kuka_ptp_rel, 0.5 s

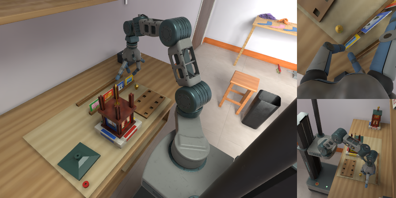R joints 57 -43 30 82 -4 69 -15, 577 -239 101, 0 3 -100, 100 7 0, 16, tips 0 -18 158, 129 0 134, 0 18 158, -129 0 134. Torso joints 575. Base. Camera 31 381 655, 40 -61 -68, -80 -60 8

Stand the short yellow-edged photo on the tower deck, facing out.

PTP_REL {A1 2.17, A2 -2.02, A3 3.17, A4 -0.76, A5 -1.25, A6 -1.89, A7 1.71}
GRIP(16.1)
SET_ring({ring_x 2.6, ring_y 0.0, ring_z 3.3})
